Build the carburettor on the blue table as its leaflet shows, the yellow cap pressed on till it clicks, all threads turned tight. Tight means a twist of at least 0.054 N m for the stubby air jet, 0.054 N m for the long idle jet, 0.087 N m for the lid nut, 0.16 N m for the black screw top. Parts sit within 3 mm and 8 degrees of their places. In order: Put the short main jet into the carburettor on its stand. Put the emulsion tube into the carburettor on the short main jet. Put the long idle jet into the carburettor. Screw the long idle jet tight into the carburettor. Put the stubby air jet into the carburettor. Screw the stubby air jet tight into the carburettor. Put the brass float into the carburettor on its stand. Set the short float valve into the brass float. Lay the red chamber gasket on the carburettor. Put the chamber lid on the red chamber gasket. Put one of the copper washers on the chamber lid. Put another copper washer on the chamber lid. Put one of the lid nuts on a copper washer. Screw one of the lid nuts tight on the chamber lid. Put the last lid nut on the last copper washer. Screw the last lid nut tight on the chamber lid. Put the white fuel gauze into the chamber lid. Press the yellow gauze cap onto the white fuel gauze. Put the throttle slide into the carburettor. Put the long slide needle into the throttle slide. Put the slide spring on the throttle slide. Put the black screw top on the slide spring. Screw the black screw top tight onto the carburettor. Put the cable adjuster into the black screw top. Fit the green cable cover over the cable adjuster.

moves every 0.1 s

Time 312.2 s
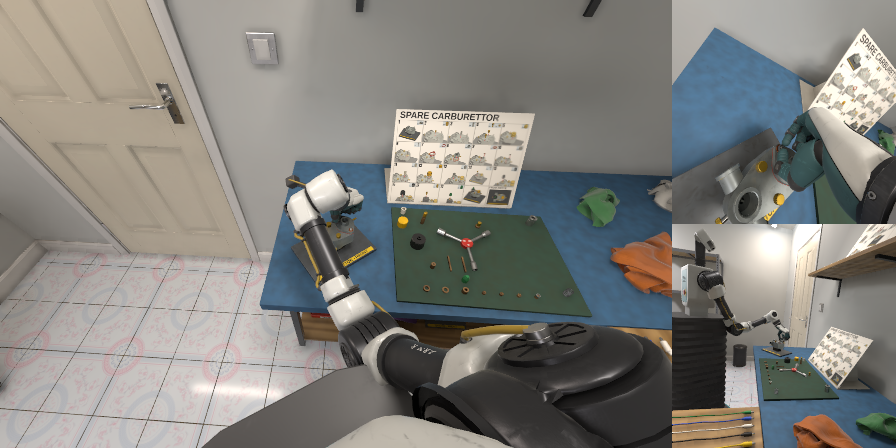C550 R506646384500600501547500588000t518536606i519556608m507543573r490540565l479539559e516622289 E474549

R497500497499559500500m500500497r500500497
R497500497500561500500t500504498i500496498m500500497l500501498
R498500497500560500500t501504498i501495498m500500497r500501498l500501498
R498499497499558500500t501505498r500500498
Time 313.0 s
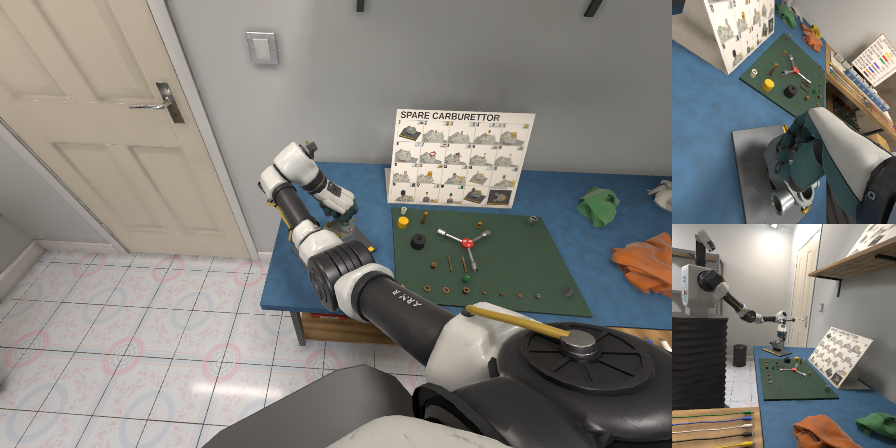C550 R505647383500600500599500486000t517536605i518557608m507543570r490540562l478539556e505600310 E474549

hold
Ri500502500m500500501r500500501l500500501
Rt500500501m500500502r500500502l501500502
hold
Rm500500503r500500502l501500502
Rr500500502l500500502
hold
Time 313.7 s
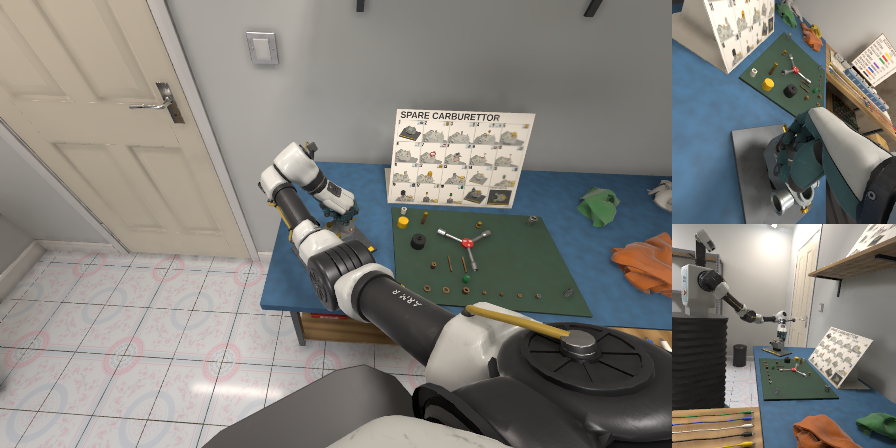C550 R505647383500600500599500486003t517534606i518561608m507543574r490540565l479539559e505600310 E474549

R500498499500496500500
R500498499501477500500
R500499499501457500500
R501499498500446500500
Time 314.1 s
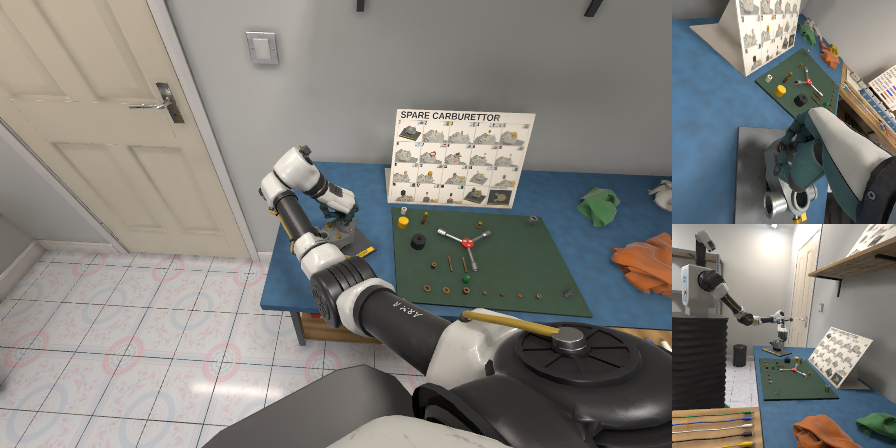C550 R505647383500600500599500516003t517534606i518561608m507543574r490540566l479539560e507607303 E474549

R502497500500442500500t500502500i500497500
R501498500501440500500t500504500i500495500
R501499501501439499500i500495500
R501498500502456499500
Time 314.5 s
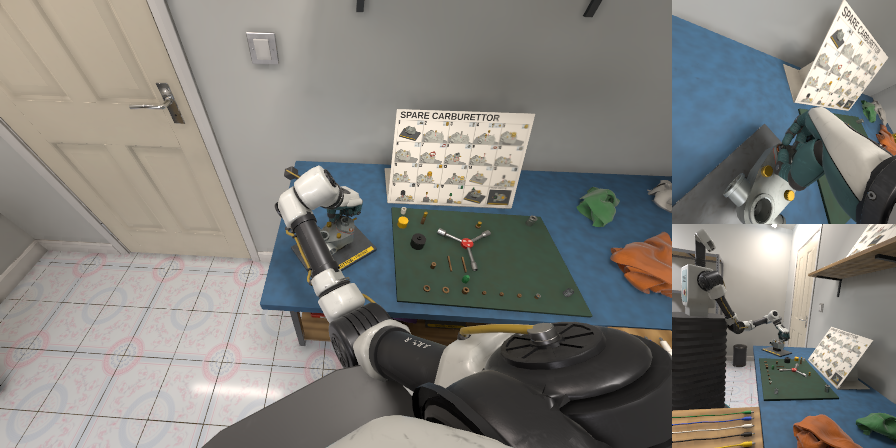C550 R506646384500600499554501584000t517536606i518557608m507543574r490540566l479539560e516621290 E474549

R500498500501480500500t500498499i500499499
R499500499500513501500t501501498i501497498m500500499r500500499l500500499
R498500498499541500500t501502498m500500497r500500497l500500497
R497499497500556500500i501496498
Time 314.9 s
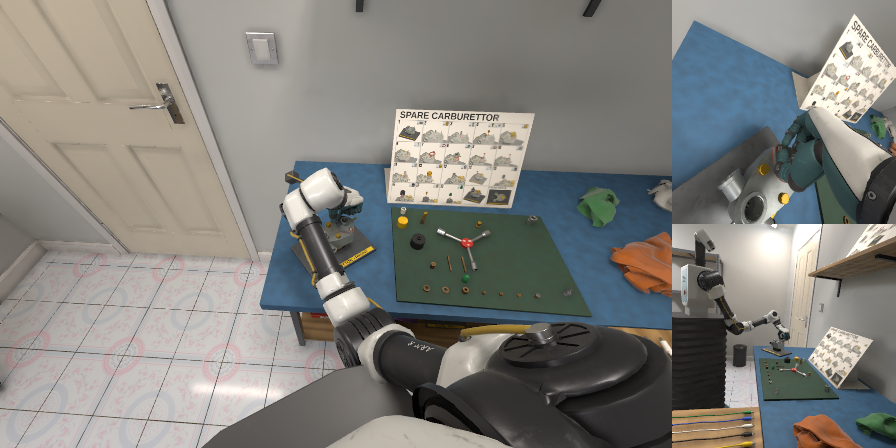C550 R506646384499600500560500580000t517536605i519556608m507543573r490540565l478539559e514620291 E474549

R497499497500560500500m500500497r500500497
R497499497500560500500t501503499i501495498m500500497r500500497l501501498
R497499498499559500500t501504499m500500497l501501498
R498499498499548499500t500502499i500497499m500500499r500500499l500500499
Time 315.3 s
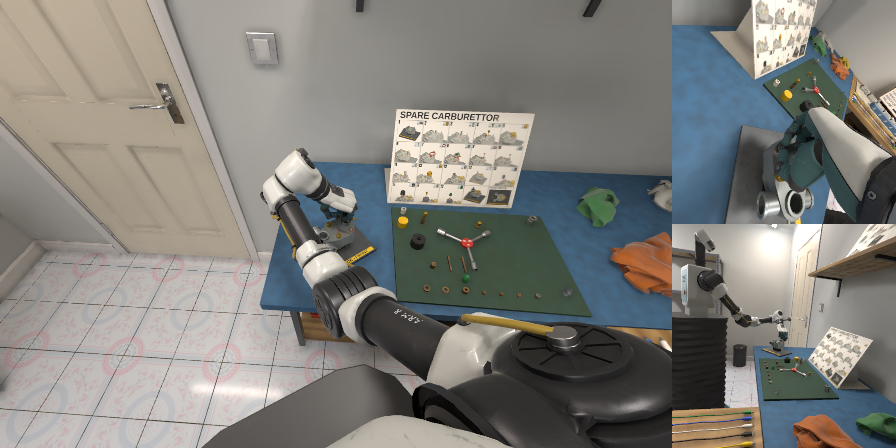C550 R505646384499600501600501510000t517536605i519557608m507543569r491540561l479540555e506606305 E474549

R499498498500527499500t500500499i500499500m500500502r500500501l500499501
R500499498500500500500t500498500i500502500r500500502
R500499499500472501500t500497500i500503500l500500501
R501499499500453500500
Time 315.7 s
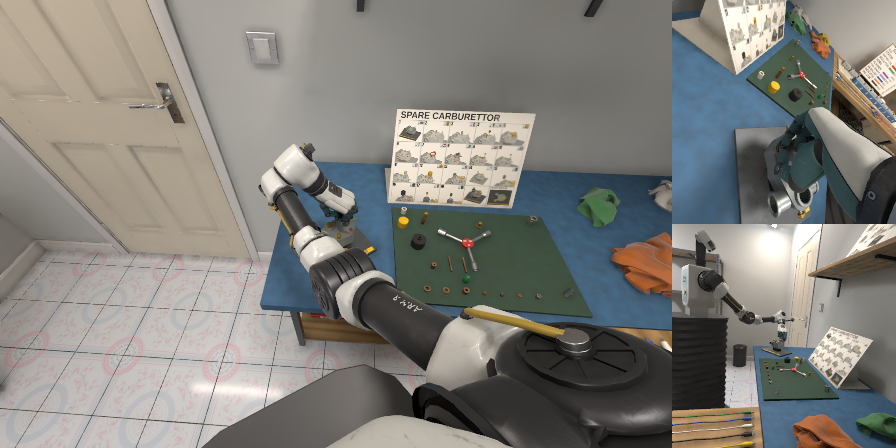C550 R505647383499600500600501503001t517534605i519558608m507543571r491540562l479539556e506605306 E474549

R501498499500444499500t500499500
R501498500501441499500t500504501i500495500m499500503r499500504l500500503
R501498501501440500500i500495500
R501498501501443500500i499500500
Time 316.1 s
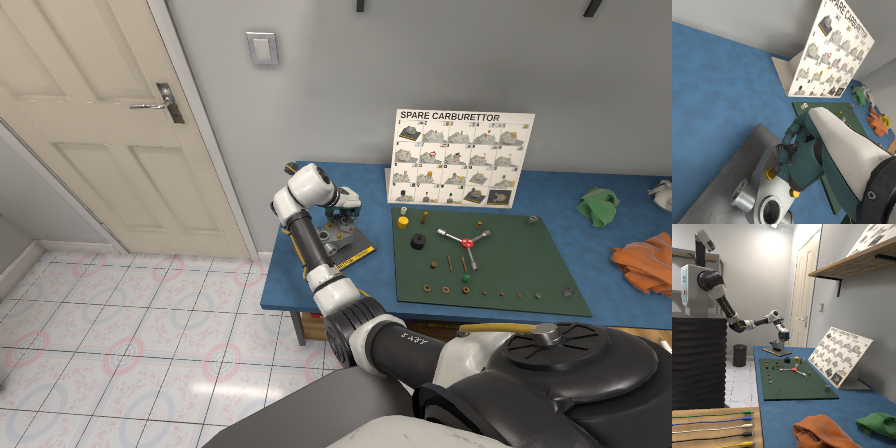C550 R506646384499600500566500575000t517536606i519557609m506543573r490540565l478539559e514619292 E474549

R500499500501462499500t500498500i500499499r500500501l501500501
R499499499501488499500t501501498i501496498r500500499l501500500
R499500498500522500500t501502498i501495498m500500498r500500497l501500498
R498500498499547501500m500500497
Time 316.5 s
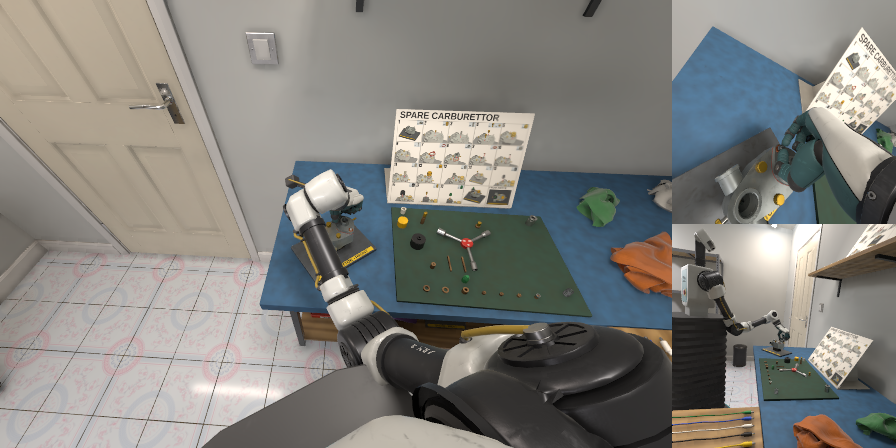C550 R506646384500600500549500587000t518535606i519556608m506543573r490540565l479539559e516621289 E474549

R497500497499559501500t500503499i500496498r500500497l500500497
R497499497500560500500t501504498i501495498m500500497r500500497
R497499497500560500500t501505498m500500497l500500498
R497499497499558500500r500500498
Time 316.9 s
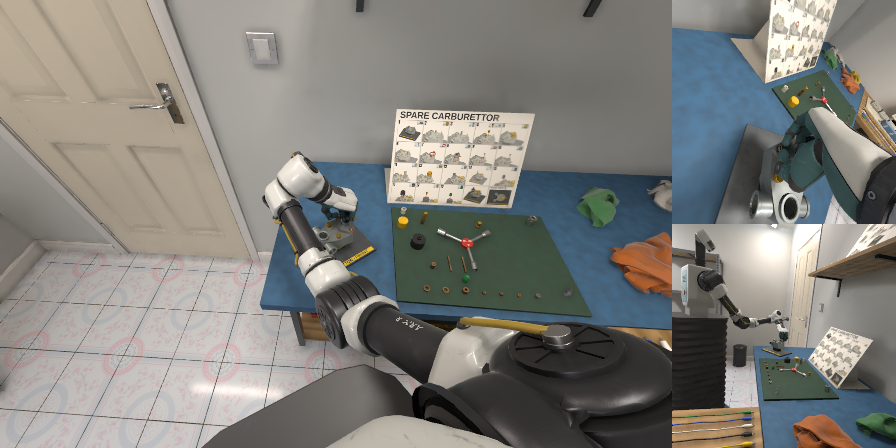C550 R505646384499600501597500524000t517536605i519556608m506543569r490540562l479539556e507609302 E474549

R498499497499543499500t500502499i500497499m501500500r500500499
R499499498t500499500i499500500m500500502r500500501l500500501
R500499499500490500500t500497500i499503500
R500499499500465501500
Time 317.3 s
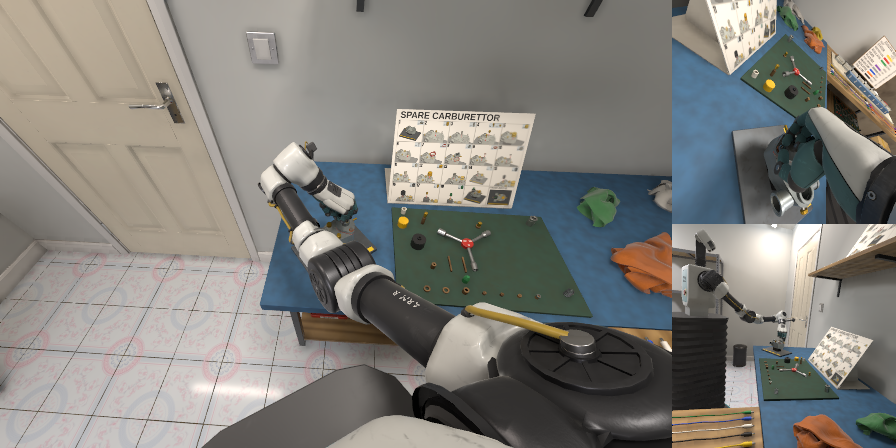C550 R505646383500600500600500493000t517535605i518557608m506543570r490540562l478539556e505602308 E474549

R501499498500449500500t500499500
R502498499501444499500
R501498500501441499500t500504501i500495500m500500504r500500504l501500503
R501499501500439500500t500504501
